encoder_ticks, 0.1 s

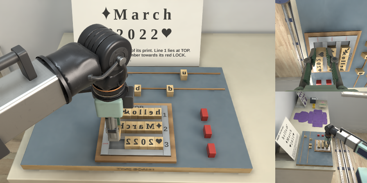R joints -47 92 86 86 0 -92 46, 479 463 87, 0 0 -100, -1 100 0, 27. Torso joints 606. Camera 551 103 584, -3 70 -72, 100 4 -1
1512,3091,86,86,2050,1006,2576,27,606

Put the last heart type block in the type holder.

1521,3074,83,83,2047,1022,2567,18,606
